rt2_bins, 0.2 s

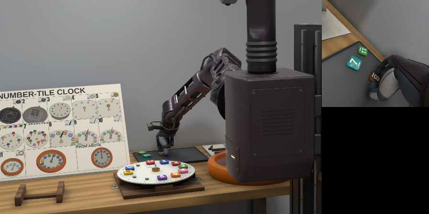R 189 -720 780, 0 0 -100, 16 -99 0, 11, tips 14 22 90, 15 56 90, 6 37 59, -8 34 53, -17 33 48. Base. Camera 391 1105 1276, -11 -98 -17, -99 12 -4

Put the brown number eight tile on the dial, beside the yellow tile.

0 129 129 138 129 126 131 255 128 129 128 128 126 127 128 128 127 128 128 128 128 128 127 128 128 128
